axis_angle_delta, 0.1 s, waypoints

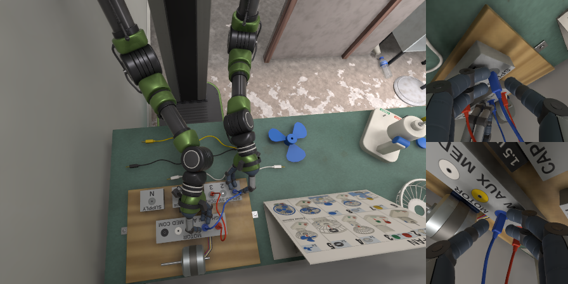R 749 -5 66, 59 17 -79, -68 63 -37, 21, tips 0 -19 145, 12 21 147, -12 18 147. L 649 132 62, 59 -23 -77, 71 60 36, 19, tips 0 18 145, 12 -17 146, -12 -18 146. Base. Camera 718 -8 776, -33 10 -94, 13 99 6

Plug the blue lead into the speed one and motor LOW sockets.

right position: -1.4 -0.5 0.9; rotation: 0.97 -0.19 -0.16 0.8; gripper: 2.2; thumb: 0.0 0.0 0.0; index: 0.0 0.3 0.0; middle: 0.0 0.0 -0.1
left position: -1.1 0.5 0.5; rotation: 0.24 0.79 0.57 0.4; gripper: 2.4; thumb: 0.0 -0.1 -0.1; index: 0.0 -1.0 0.3; middle: 0.0 0.0 0.0
base: -0.1 0.0 0.0
